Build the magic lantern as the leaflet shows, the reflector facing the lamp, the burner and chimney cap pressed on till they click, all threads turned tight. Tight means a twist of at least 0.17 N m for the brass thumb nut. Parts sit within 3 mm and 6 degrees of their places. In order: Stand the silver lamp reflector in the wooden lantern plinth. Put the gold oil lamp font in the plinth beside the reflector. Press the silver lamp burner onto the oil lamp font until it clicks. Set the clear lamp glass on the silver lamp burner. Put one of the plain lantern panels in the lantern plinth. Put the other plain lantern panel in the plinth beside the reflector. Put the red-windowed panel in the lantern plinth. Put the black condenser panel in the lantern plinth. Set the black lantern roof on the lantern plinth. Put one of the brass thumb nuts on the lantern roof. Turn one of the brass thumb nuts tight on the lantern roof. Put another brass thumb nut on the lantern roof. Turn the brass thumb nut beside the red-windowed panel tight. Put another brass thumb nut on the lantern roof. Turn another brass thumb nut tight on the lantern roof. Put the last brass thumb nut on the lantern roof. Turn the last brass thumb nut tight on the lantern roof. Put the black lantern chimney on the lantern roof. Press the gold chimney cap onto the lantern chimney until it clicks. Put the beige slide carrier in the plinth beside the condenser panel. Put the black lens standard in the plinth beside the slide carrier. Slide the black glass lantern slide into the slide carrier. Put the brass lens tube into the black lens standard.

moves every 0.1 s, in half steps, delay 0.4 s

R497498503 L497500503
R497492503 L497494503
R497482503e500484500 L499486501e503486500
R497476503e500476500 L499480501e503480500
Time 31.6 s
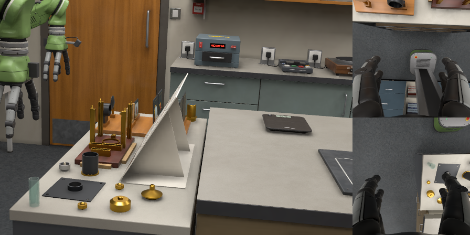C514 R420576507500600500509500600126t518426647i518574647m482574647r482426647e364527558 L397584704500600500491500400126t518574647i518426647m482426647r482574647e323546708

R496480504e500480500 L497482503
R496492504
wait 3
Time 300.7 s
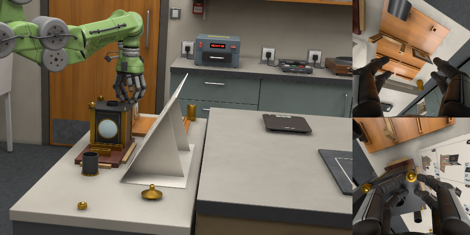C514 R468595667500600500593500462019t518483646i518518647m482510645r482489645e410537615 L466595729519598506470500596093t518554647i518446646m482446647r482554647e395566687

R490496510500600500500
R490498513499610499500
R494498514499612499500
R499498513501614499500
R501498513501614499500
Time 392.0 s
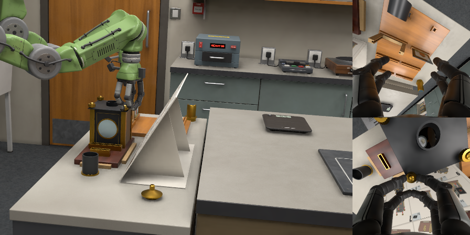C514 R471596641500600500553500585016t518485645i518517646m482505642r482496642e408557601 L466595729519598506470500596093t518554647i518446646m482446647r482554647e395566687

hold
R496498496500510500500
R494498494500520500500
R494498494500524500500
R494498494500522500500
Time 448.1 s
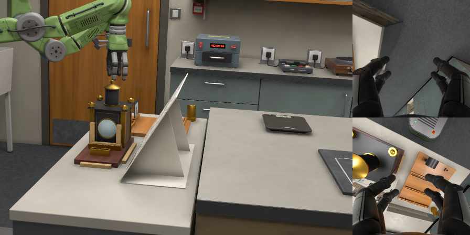C514 R451584700500600502486498599063t519460646i518539646m482539646r482461646e380541677 L441595822519598506471500596093t518554647i518446646m482446647r482554647e373571781

R472548525500514500500
R482528513500508500500
R490514504
hold
hold
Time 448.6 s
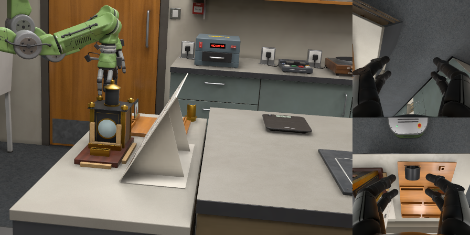C514 R442601714500600500510500599063t519460646i518539646m482540646r482461646e373556682 L441595822519598506471500596093t518554647i518446646m482446647r482554647e373571781

hold
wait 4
R500510494
R501524493
R501542493
R499554496t500503500i500498500m500497500r500502500
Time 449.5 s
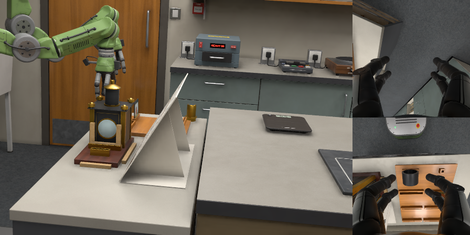C514 R441603714500600500512500599063t519460646i518539646m482540646r482461646e373557682 L441595822519598506471500596093t518554647i518446646m482446647r482554647e373571781

R499548499t500504500i500495500m500495500r500505500
R499532499t500502500i500498500m500498500r500502500
R499514499t500504500i500494500m500494500r500506500
Rt500499500i500501500m500501500r500499500
Rt500499500
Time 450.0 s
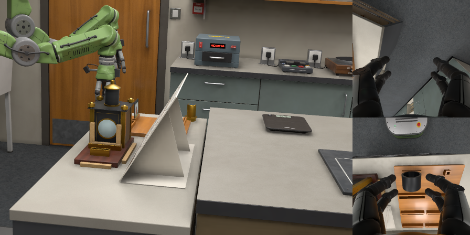C514 R441613713499600499512501599060t519462646i518538646m482538646r482462646e372563682 L441595822519598506471500596093t518554647i518446646m482446647r482554647e373571781

Rt500503500i500497500m500497500r500503500
Rt500510500i500490500m500490500r500510500
Rt500512500i500489500m500488500r500511500
Rt500503499i500495499m500495499r500505499
R497500497t500507498i500488497m500488497r500512497
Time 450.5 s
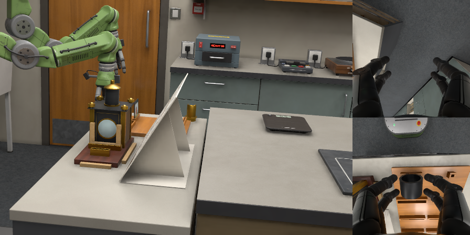C514 R442616713500600500512500599055t519464646i518535646m482536646r482465646e372563682 L441595822519598506471500596093t518554647i518446646m482446647r482554647e373571781

Rt500512496i500480494m500480494r500519494
Rt500513496r500519494
hold
Rt500512497
hold
hold
